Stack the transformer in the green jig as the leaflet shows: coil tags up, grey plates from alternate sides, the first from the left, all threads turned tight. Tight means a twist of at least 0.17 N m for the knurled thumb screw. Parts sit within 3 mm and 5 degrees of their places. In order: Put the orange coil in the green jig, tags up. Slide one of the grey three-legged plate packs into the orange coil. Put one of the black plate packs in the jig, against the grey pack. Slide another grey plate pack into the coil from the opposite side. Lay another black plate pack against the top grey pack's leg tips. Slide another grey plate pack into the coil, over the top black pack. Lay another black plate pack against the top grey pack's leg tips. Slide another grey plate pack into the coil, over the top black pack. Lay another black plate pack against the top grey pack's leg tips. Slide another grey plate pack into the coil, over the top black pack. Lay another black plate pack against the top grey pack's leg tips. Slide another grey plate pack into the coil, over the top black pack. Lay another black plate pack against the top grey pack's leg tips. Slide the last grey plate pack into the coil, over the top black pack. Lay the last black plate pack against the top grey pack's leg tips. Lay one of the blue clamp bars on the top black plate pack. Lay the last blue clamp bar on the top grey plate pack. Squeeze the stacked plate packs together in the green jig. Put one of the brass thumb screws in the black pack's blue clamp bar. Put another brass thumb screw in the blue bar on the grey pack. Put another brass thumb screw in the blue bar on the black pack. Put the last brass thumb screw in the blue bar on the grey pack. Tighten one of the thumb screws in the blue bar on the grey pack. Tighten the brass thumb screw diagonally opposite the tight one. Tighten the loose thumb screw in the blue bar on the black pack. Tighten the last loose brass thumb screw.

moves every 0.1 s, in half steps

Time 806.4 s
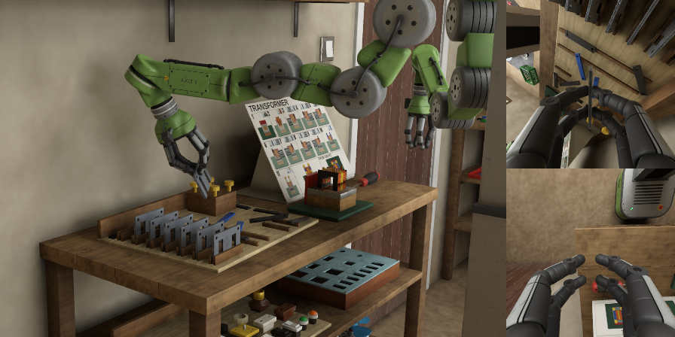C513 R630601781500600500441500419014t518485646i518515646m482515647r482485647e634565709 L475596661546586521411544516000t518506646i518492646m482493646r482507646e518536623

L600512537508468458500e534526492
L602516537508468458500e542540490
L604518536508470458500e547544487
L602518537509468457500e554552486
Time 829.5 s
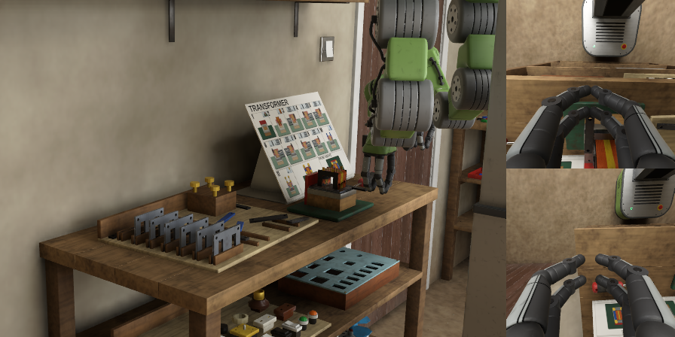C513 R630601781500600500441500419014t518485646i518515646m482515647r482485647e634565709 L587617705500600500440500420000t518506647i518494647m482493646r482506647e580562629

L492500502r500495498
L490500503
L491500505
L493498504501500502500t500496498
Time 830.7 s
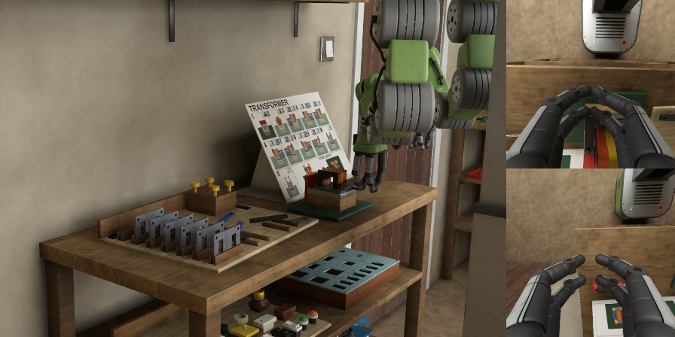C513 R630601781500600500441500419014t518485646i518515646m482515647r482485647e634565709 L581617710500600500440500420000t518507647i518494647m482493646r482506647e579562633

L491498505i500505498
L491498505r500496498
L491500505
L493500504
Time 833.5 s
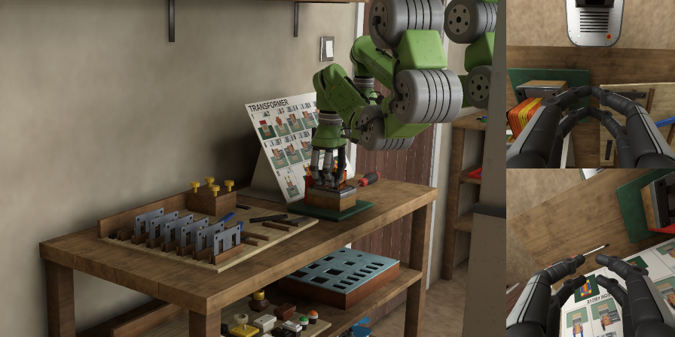C513 R581595764501600500415501448014t518485646i518515646m482515647r482485647e623555703 L550609688500600500440501420000t518507646i518494646m482493646r482506646e574562616

R416498433500516500500e480502483 L399494457m500504499e483506497
R418496428498516501500 L402492454t500503501i500496501m500497501r500503501e483504497
R422498423499516503500 L406492447t500501501i500498501m500502501r500499501e484504495
R428500420499516503500 L408494439i500499501e484504495
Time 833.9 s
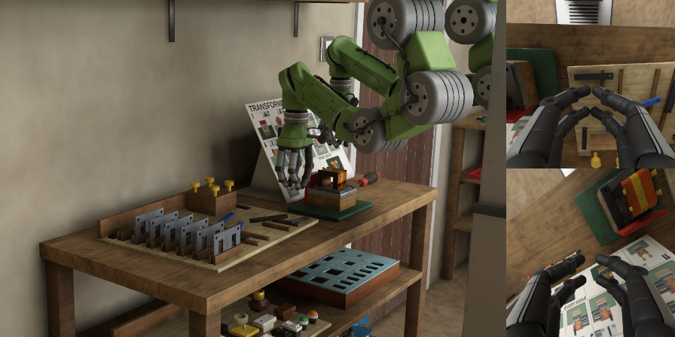C513 R563595748501600501409501459014t518485646i518515646m482515647r482485647e619554699 L528608677501600500441501420001t518509646i518492647m482492647r482507647e570563615

R434498415499516503500 L413494435t500498500i500501500e483506493
R440498409498516501500 L415494431t500497500i500502500
R447500406498516501500 L421494426t500495497i500509496m500510495r500490495
R452500403498516501500 L428494420t500487493i500521489m500522488r500478488
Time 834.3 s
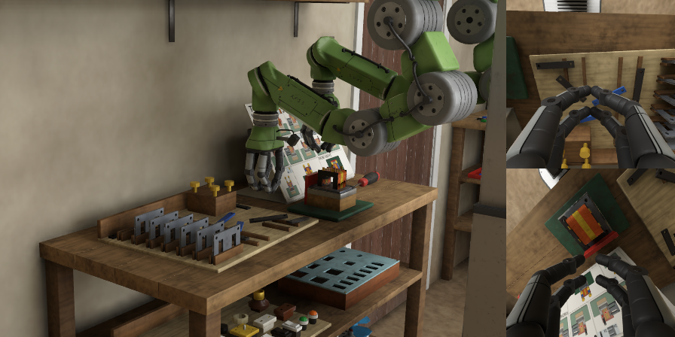C513 R550595728501600501404501471014t518485646i518515646m482515647r482485647e616552694 L510607662501600500440501420000t518506646i518494646m482494646r482506646e567564613

R456500401498516501500 L432494416t500482489i500528482m500530481r500470481
R460500399498518501500 L436494411t500489494i500518490m500520489r500480489
R466500398498518501500 L444494408t500497498i500507496m500510495r500490495
R473502395498518501500 L449494405500500500500t500501500i500501499m500503498r500497498
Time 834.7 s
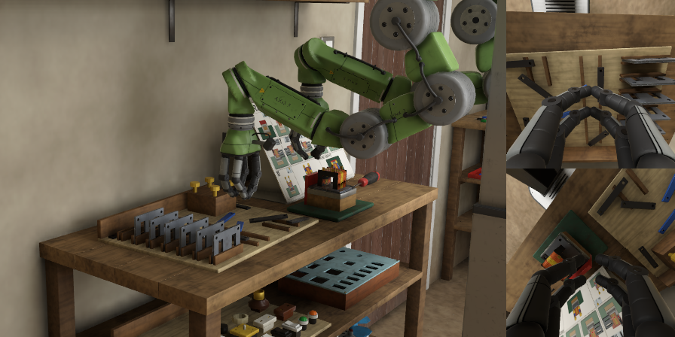C513 R541595706501600501401501485014t518485646i518515646m482515647r482485647e614551689 L496606642501600501440501420000t518507645i518495646m482494646r482506646e564564610

R481502393498520501500 L454494402
R485502391498522501500 L460494399t500500499i500501499
R484502394498524501500e495500487 L468494397m500504498r500496498e491490482
R482502395498526501500 L474492397i500502499
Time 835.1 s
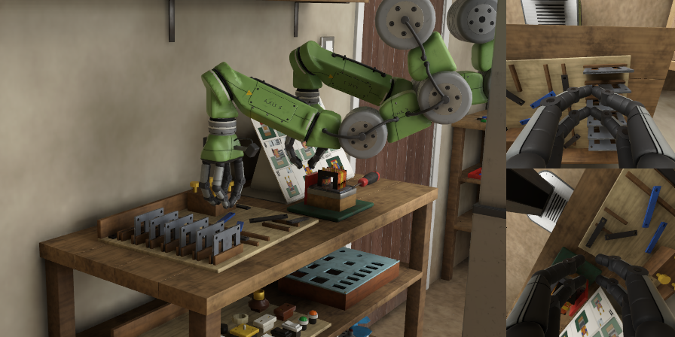C513 R537596682500600501400500502014t518485646i518515646m482515647r482485647e612551683 L488605620501600501441502420000t518508645i518494645m482494646r482506646e561563607

R477502395498526501500 L481492393t500494498i500509496m500511495r500489495
R470504398498526501500 L487492392t500486493i500520488m500522487r500478487
R461504401498528501500 L490490393i500519489m500520488r500480488
R453504405498528501500 L493490394498498501500t500495498i500508496m500510495r500490495
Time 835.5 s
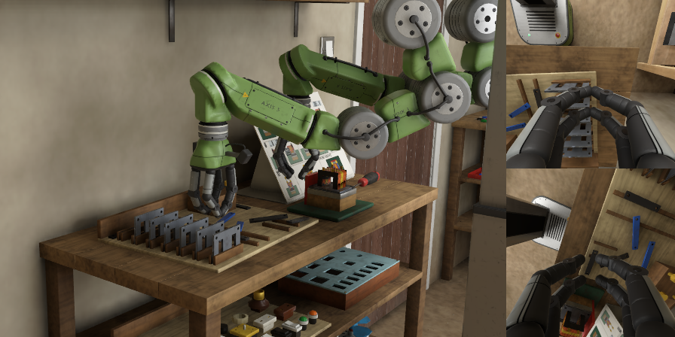C513 R529597659501600501403501523014t518485646i518515646m482515647r482485647e604548677 L485603596501600501441502419000t518507644i518496644m482495645r482505645e558562602

R446506408499526503500 L493490403t500501500i500500501m500501499r500499499
R439506412499524503500e428518456 L492492419t500502500i500499500m500501499e483480480
R437508416497524504500 L491494439t500501500r500499499
R436512418497524504500 L493494461t500499500i500502499m500503499r500497499
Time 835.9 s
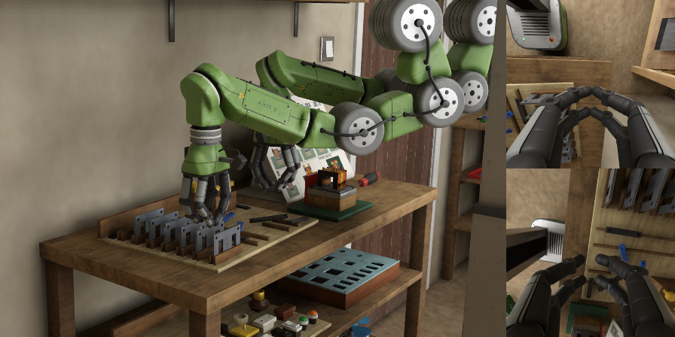C513 R517599641501600501408501539014t518485646i518515646m482515647r482485647e589548667 L483602580501600502441502419000t518509645i518494645m482493645r482507645e555559598

R440514427497520504500 L496494479t500490495i500514493m500515492r500485492
R449516441499518503500 Lt500482490i500524485m500525484r500475484
R464516456499514503500 Lt500485492i500521487m500522486r500478486
R476512472497508504500 Lt500493497i500511495m500512494r500488494
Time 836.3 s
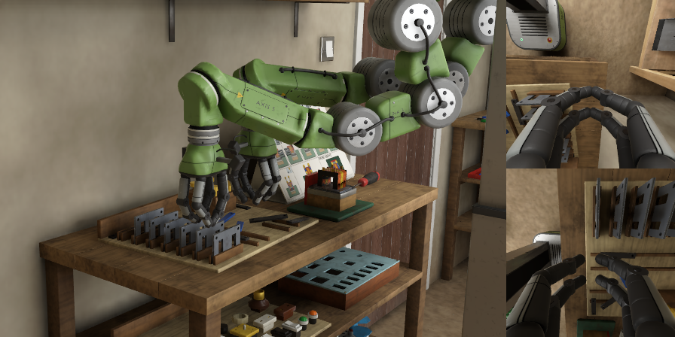C513 R505604626502600501415501552014t518485646i518515646m482515647r482485647e576541657 L482602578500600501441501419000t518507644i518496644m482495644r482505644e554559597

R489506488497504504500 Lt500501500i500501500m500501499r500499499
R497500499 Lt500502500i500498501m500499500r500501500
Lt500502500m500499500r500501500
Lt500499500i500500499m500501500r500499500
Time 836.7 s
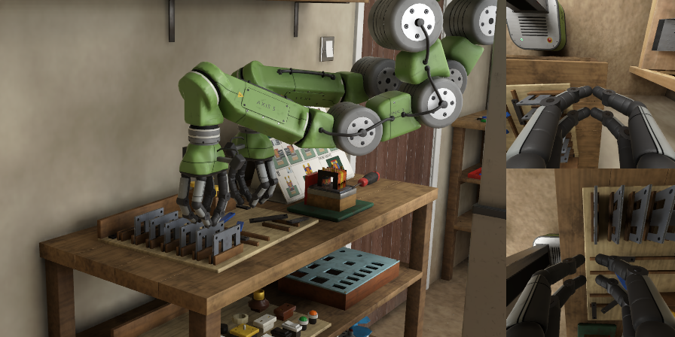C513 R504604625501600500415501553014t518485646i518515646m482515647r482485647e575541656 L482602578500600501441501419000t518510644i518494645m482493645r482507644e554559597

Lt500490496i500513493m500513493r500487493
Lt500482491i500524485m500524485r500476485
Lt500482490i500525485m500524484r500476484
Lt500490495i500515492m500515492r500485492
Lt500497498i500505498m500505498r500495498
Lt500502501i500497502m500497502r500503502
Lt500502500
R504500503 L504496503
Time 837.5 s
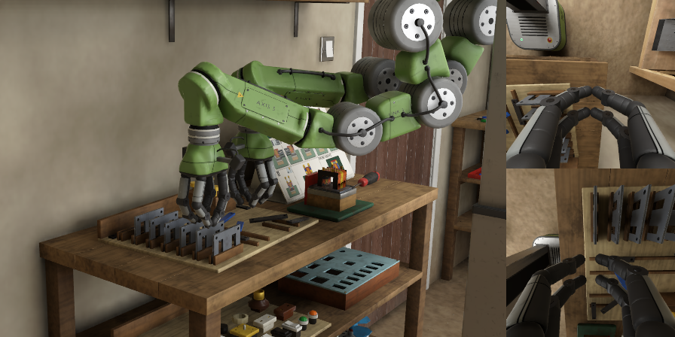C513 R504604625501600500415500553014t518485646i518515646m482515647r482485647e575541657 L482602578500600501441501419000t518509645i518494645m482492645r482508645e554559597

Lt500495497i500507496m500508496r500492496
Lt500486493i500519488m500521488r500479488
Lt500482490i500525483m500527483r500473483
Lt500490495i500515491m500516491r500484491
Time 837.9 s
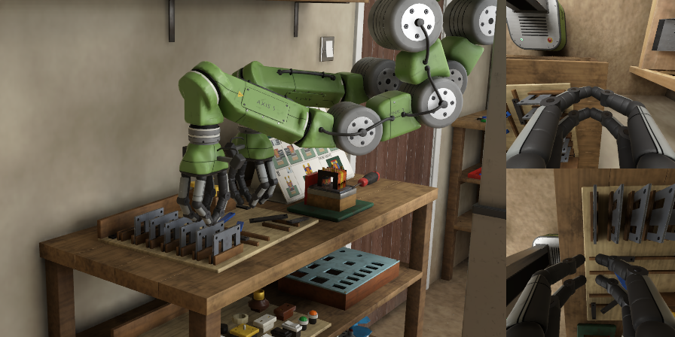C513 R504604626501600500415500553014t518485646i518515646m482515647r482485647e575541657 L482601578500600501441501419000t518507643i518496643m482495643r482505643e554559597

Lt500498499i500505498m500506497r500494497
Lt500503501i500497501m500499501r500501501 B500503500
Lt500503501i500497501m500499501r500501501 B501513499
Re502510499 Li500498501r500501501 B501526498
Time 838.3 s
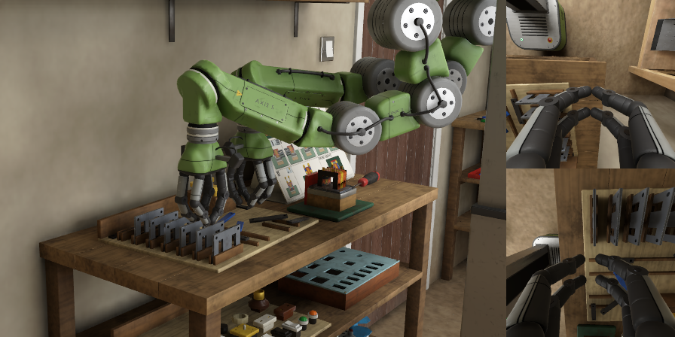C513 R503604624500600499415500553014t518485646i518515646m482515647r482485647e573541655 L480601577500600500441500419000t518510644i518494644m482493645r482507645e552559595

Lt500496499i500506498m500505497r500495497 B502534498
Lt500487495i500518491m500517490r500483490 B502536498
Lt500481490i500527483m500526483r500474483 B501532499
Lt500488494i500518490m500517490r500483490 B501522499
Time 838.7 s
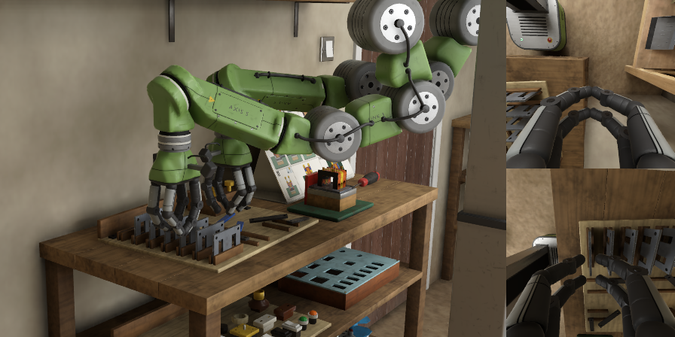C513 R491605610501600500416501554014t518485646i518515646m482515647r482485647e564541643 L469603563501600501441502419000t518506644i518496644m482495643r482505643e543559584

Lt500496498i500508496m500507497r500493497
Lt500503501i500498501m500497502r500503502
R514492513
hold
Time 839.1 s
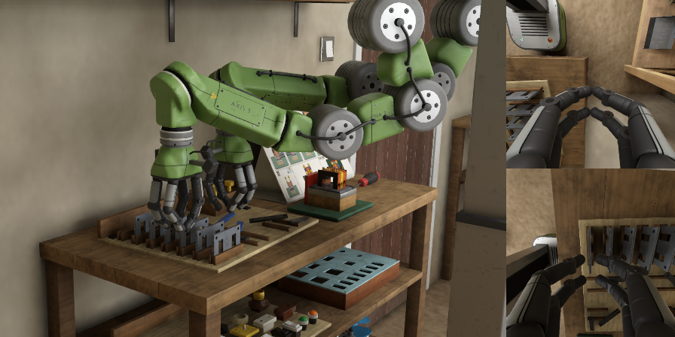C513 R493604613500600500416500554014t518485646i518515646m482515647r482485647e564542643 L470601566500600500440500420000t518509645i518495645m482492644r482507644e542559583

Lt500495498i500507497m500508497r500492497
Lt500486493i500519489m500521489r500479489
Lt500482490i500525484m500527483r500473483
Lt500490495i500515492m500517491r500483491
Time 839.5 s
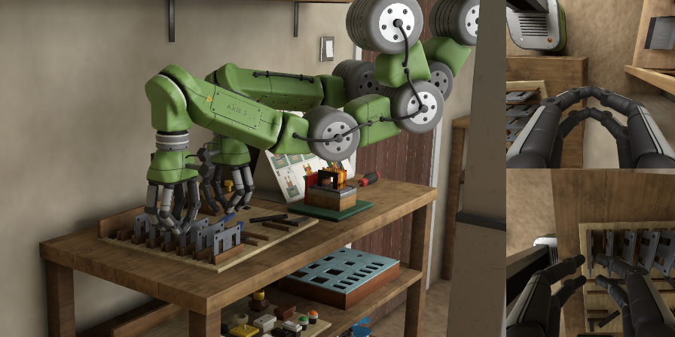C513 R491604611501600500416501554014t518485646i518515646m482515647r482485647e563541642 L469602563501600501441501420000t518507643i518497643m482495644r482505644e541559583

L508494507t500497499i500505498m500506497r500494497
Lt500503501i500497502m500499501r500501501
Lm500499501r500501501
R501500497 L501500497r500501500
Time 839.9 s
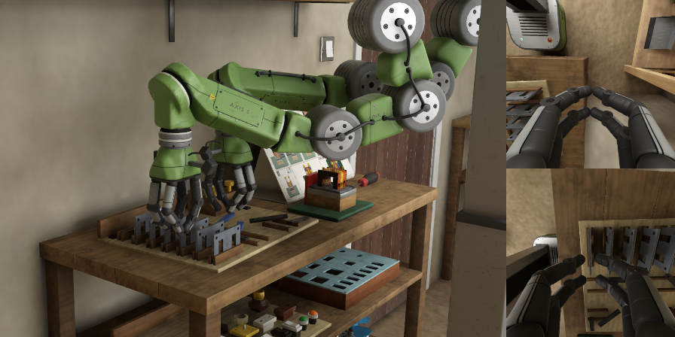C513 R492604612500600500416500554014t518485646i518515646m482515647r482485647e563542642 L470601565500600501441501420000t518510645i518494645m482493645r482507645e542559583

R500506496 Lt500495498i500506497m500506497r500494497
R501510497 Lt500486494i500519489m500518489r500482489
R504514500 Lt500480489i500527482m500526482r500474482
R505514502 Lt500489494i500517490m500516490r500484490
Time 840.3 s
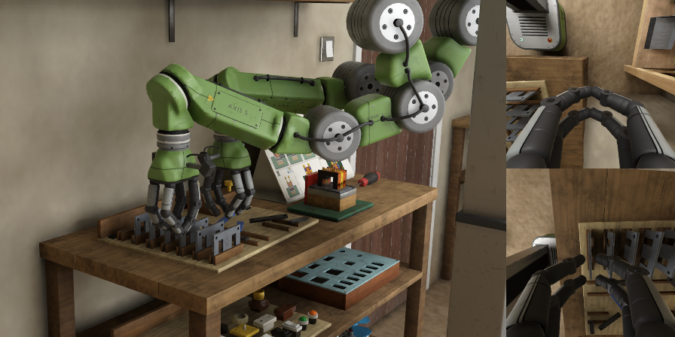C513 R492607611501600500416501554014t518485646i518515646m482515647r482485647e563542642 L469602564500600501441501420000t518506643i518496644m482495643r482505643e541559583

R505514502499500503500 Lt500497498i500507497m500506497r500494497
R504510500 Lt500503501i500498501m500497502r500503502
hold
R502500499
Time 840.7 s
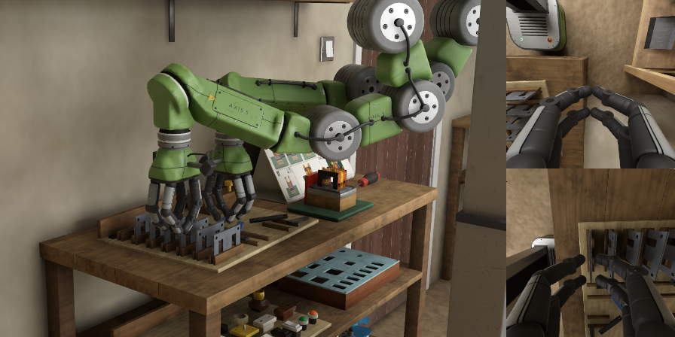C513 R492609611500600500416500554014t518485646i518515646m482515647r482485647e563544642 L469601564500600501441501420000t518509644i518494645m482492645r482508644e541559583

Lt500496498i500506497m500507497r500493497
Lt500487494i500518490m500520490r500480490
Lt500481489i500526483m500528482r500473482
Lt500489494i500516491m500518490r500483490
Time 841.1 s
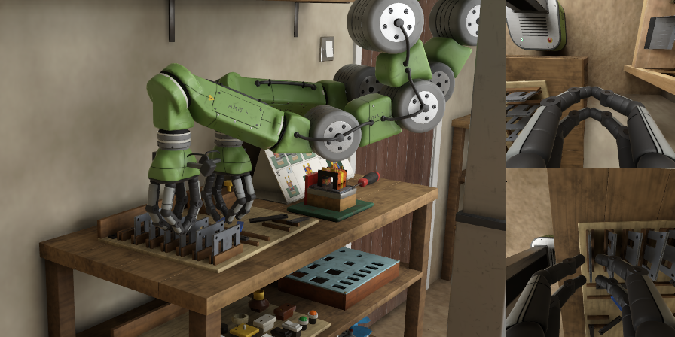C513 R492609611500600500416500554014t518485646i518515646m482515647r482485647e563544642 L469601564500600501441501420000t518507643i518496643m482495644r482505643e541559583

Lt500497499i500506498m500507497r500493497
Lt500503502i500497502m500499501r500501502
Lt500503501m500498501r500501501
Lm500499500
Lt500495498i500507497m500506497r500494497
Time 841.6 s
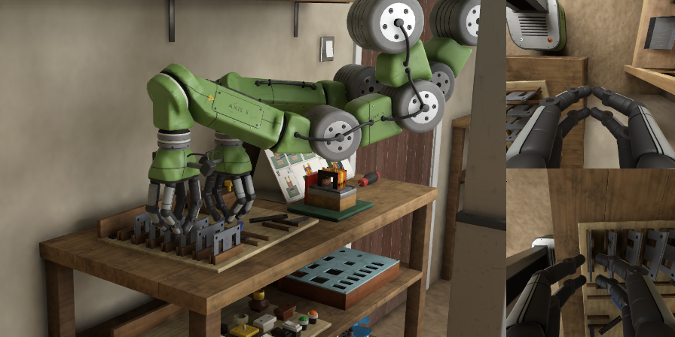C513 R492609611500600500416500554014t518485646i518515646m482515647r482485647e563544642 L469602564500600501441501420000t518510645i518494645m482492645r482507645e541559583

Lt500486493i500519489m500518489r500482489
Lt500480489i500527482m500526482r500474482
Lt500488494i500517490m500517490r500483490
Lt500496498i500507496m500507497r500494497
Lt500502501i500498501m500497502r500503502
Lt500503501i500498501
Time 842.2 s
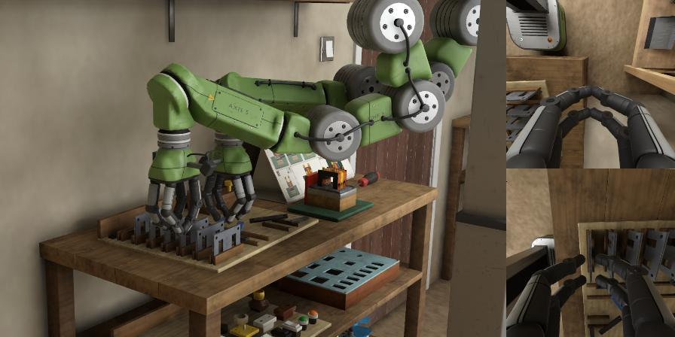C513 R492609611500600500416500554014t518485646i518515646m482515647r482485647e563544642 L469601564500600501441501420000t518508644i518495644m482494644r482506644e541559583

hold
Lt500497499i500505498m500506498r500494498
Lt500487494i500517491m500519490r500481490
Lt500480489i500526483m500528482r500473482
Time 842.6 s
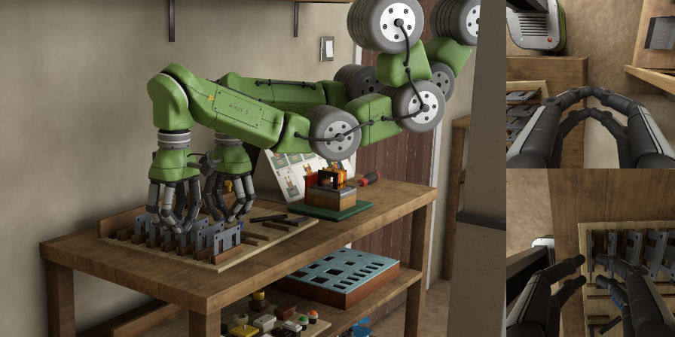C513 R492609611500600500416500554014t518485646i518515646m482515647r482485647e563544642 L469601564500600501441501420000t518507644i518496644m482494644r482505644e541559583

R503502501 Lt500487493i500518489m500520489r500481489
R504508498 Lt500495498i500508496m500509496r500491496
R503512496 Lt500503501i500498501m500499501r500501501
R503516496 Li500497501m500499501r500502501
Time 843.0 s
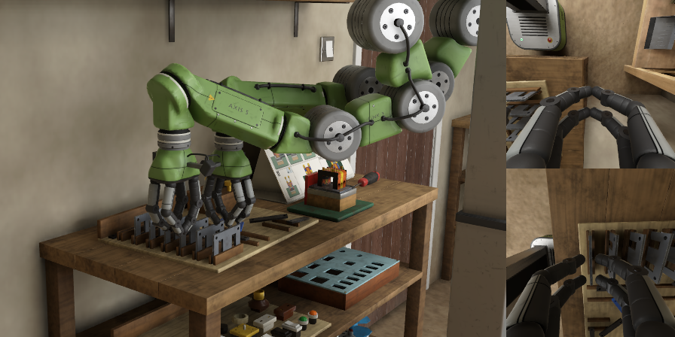C513 R492611611500600500416500554014t518485646i518515646m482515647r482485647e563544642 L469601564500600501441501420000t518509644i518495645m482493645r482506644e541559583

R504522498500500500500 Lt500502500
R504524498 Lt500498499i500503499m500504498r500496498
R502520499 Lt500489495i500516492m500516491r500484491
R503514501 Lt500481490i500526484m500525483r500475483
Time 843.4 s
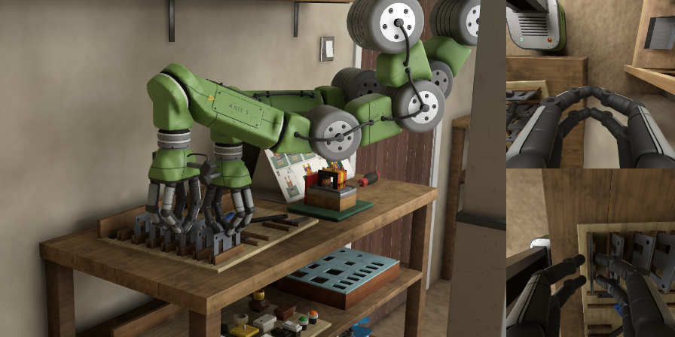C513 R492616610500600500416500554014t518485646i518515646m482515647r482485647e562546641 L469601564500600501441501420000t518507644i518496644m482495644r482505643e541559583

R503510501 Lt500484491i500523485m500522485r500478485
R504506500 Lt500491496i500513493m500512493r500488493
Lt500499499i500503499m500502499r500498499
Lt500503501i500497502m500497502r500503502
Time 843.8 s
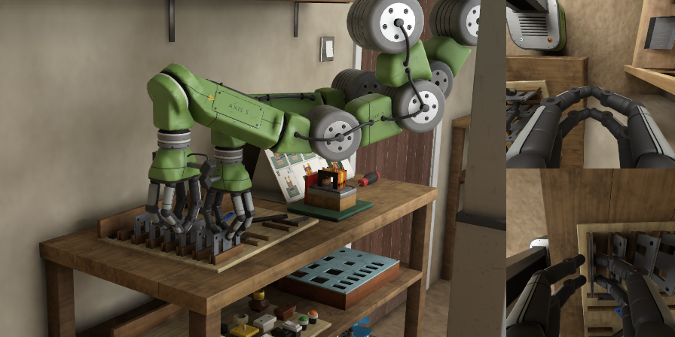C513 R492618610500600500416500554014t518485646i518515646m482515647r482485647e563546641 L469601564500600501441501420000t518508644i518496644m482494643r482506643e541559583

hold
Lm500499501
Rt500501500i500499500m500498500r500502500 Lt500492496i500511494m500512494r500488494
Rt500504500i500495500m500495500r500505500 Lt500483492i500523486m500524487r500476487
Rt500504500m500495500r500505500 Lt500482491i500524484m500525485r500475485
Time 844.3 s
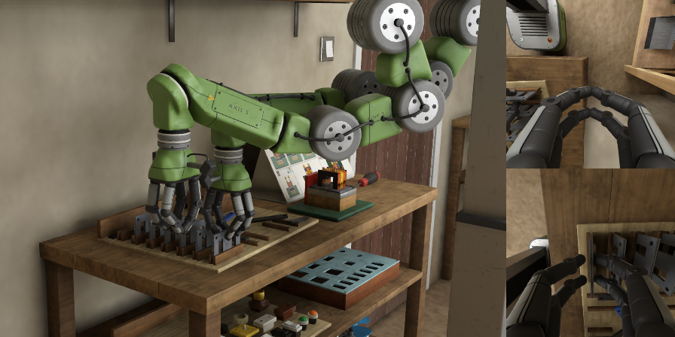C513 R492618610500600500416500554011t518486646i518514646m482513647r482487647e563547641 L469601564500600501441501420000t518507643i518496644m482495643r482505643e541559583

Rt500504500i500495500m500495500r500506500 Lt500490495i500514492m500515492r500485492
Rt500504500i500495500m500494500r500506500 Lt500498499i500505498m500505498r500495498
R503498501t500504500i500495500m500494500r500506500 Lt500503501i500498501m500499501r500502501
Rt500504500i500500499m500499499r500501499 Lt500503501m500499501
